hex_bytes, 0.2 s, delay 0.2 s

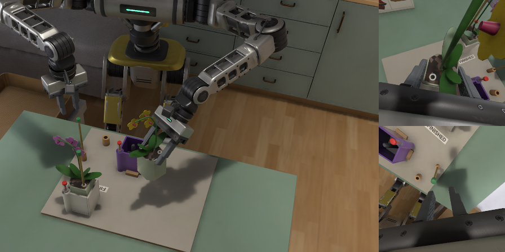R -283 899 968, 1 100 0, -81 0 -58, 29. L -41 931 835, -52 71 -46, -66 0 75, 58. Base. Camera 1120, 5 70 71, 100 -7 0

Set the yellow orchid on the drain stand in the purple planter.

800800800800800800BD183B9EE804576804A997F9800800800
